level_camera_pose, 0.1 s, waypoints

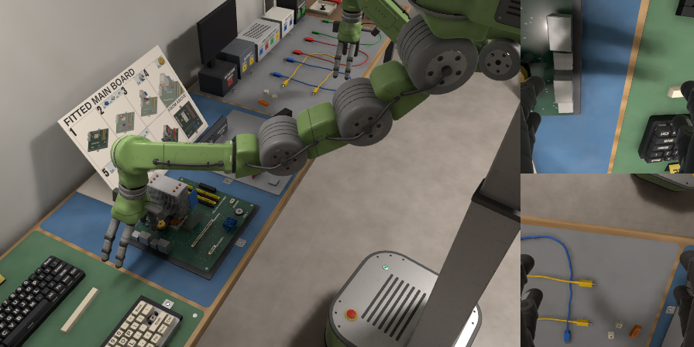R 264 770 1320, 0 100 0, -32 0 -95, 126, tips 18 -74 147, 18 74 147, -18 74 147, -18 -74 147. L -320 863 683, -19 98 -11, -38 -18 -91, 124, tips 18 74 147, 18 -66 150, -18 -74 146, -18 74 147. Base. Camera 930, -1 69 72, 100 2 0
R566693580500600500468500405126t500500500i500500500m500500500r500500500 L420716421481598489462482409124t500500500i500500500m500500500r500500500 B500500500

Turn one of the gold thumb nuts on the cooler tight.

R566693580500600500467500406126 L421716416480597489464482408126i500491497 B500500499
